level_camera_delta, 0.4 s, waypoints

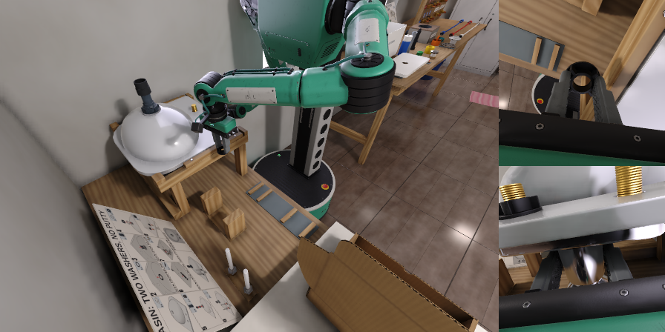R -234 577 841, -70 -12 -70, -71 1 71, 44. L -111 493 591, 3 100 2, -80 1 60, 26. Base. Camera 751, -3 70 71, 100 5 0

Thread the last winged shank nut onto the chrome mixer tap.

R500496499500501501481 L449463593500461501494 B500500500
